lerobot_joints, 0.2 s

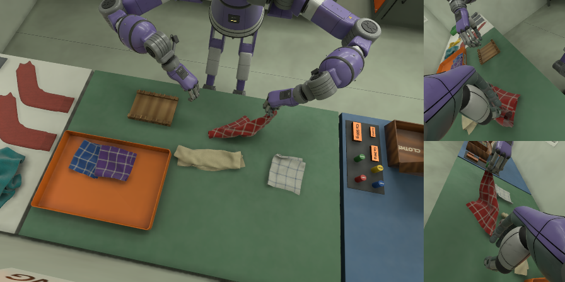R joints 95 58 -63 120 87 -66 -7, 450 -117 163, 0 0 -100, 42 91 0, 26, tips 15 26 124, 21 68 125, 4 67 125, -13 68 122. L joints 108 66 -77 102 117 -72 -57, 464 219 162, 0 0 -100, -3 100 0, 0, tips 15 -42 123, 21 -55 125, 4 -53 124, -13 -49 122. Torso joints 401. Base. Camera 972 54 971, -38 -5 -93, -18 98 2
{"right_j1.pos": 95.4, "right_j2.pos": 58.1, "right_j3.pos": -62.9, "right_j4.pos": 120.5, "right_j5.pos": 87.2, "right_j6.pos": -65.6, "right_j7.pos": -6.7, "right_grip.pos": 27, "right_thumb_x.pos": 15.1, "right_thumb_y.pos": 26.4, "right_thumb_z.pos": 124.0, "right_index_x.pos": 20.7, "right_index_y.pos": 67.6, "right_index_z.pos": 125.2, "right_middle_x.pos": 4.0, "right_middle_y.pos": 67.4, "right_middle_z.pos": 125.3, "right_ring_x.pos": -12.7, "right_ring_y.pos": 67.6, "right_ring_z.pos": 121.5, "left_j1.pos": 107.6, "left_j2.pos": 66.0, "left_j3.pos": -77.0, "left_j4.pos": 101.7, "left_j5.pos": 116.6, "left_j6.pos": -71.9, "left_j7.pos": -56.9, "left_grip.pos": 0, "left_thumb_x.pos": 14.8, "left_thumb_y.pos": -42.4, "left_thumb_z.pos": 122.7, "left_index_x.pos": 21.1, "left_index_y.pos": -55.1, "left_index_z.pos": 125.4, "left_middle_x.pos": 4.1, "left_middle_y.pos": -53.3, "left_middle_z.pos": 124.4, "left_ring_x.pos": -12.6, "left_ring_y.pos": -49.3, "left_ring_z.pos": 121.9, "t1.pos": 400.8, "forward.pos": 0.0, "left.pos": 0.0, "turn_left.pos": 0.0}

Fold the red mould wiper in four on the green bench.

{"right_j1.pos": 94.7, "right_j2.pos": 56.2, "right_j3.pos": -63.5, "right_j4.pos": 120.7, "right_j5.pos": 85.9, "right_j6.pos": -64.9, "right_j7.pos": -7.0, "right_grip.pos": 27, "right_thumb_x.pos": 15.2, "right_thumb_y.pos": 26.3, "right_thumb_z.pos": 124.0, "right_index_x.pos": 20.7, "right_index_y.pos": 67.4, "right_index_z.pos": 125.1, "right_middle_x.pos": 4.0, "right_middle_y.pos": 68.0, "right_middle_z.pos": 125.3, "right_ring_x.pos": -12.7, "right_ring_y.pos": 68.1, "right_ring_z.pos": 121.6, "left_j1.pos": 105.4, "left_j2.pos": 67.8, "left_j3.pos": -77.0, "left_j4.pos": 100.4, "left_j5.pos": 116.7, "left_j6.pos": -71.8, "left_j7.pos": -60.9, "left_grip.pos": 0, "left_thumb_x.pos": 16.2, "left_thumb_y.pos": -49.2, "left_thumb_z.pos": 120.7, "left_index_x.pos": 20.5, "left_index_y.pos": -48.3, "left_index_z.pos": 122.8, "left_middle_x.pos": 4.1, "left_middle_y.pos": -53.0, "left_middle_z.pos": 123.8, "left_ring_x.pos": -12.6, "left_ring_y.pos": -49.2, "left_ring_z.pos": 121.9, "t1.pos": 400.7, "forward.pos": 0.1, "left.pos": -0.1, "turn_left.pos": 0.0}
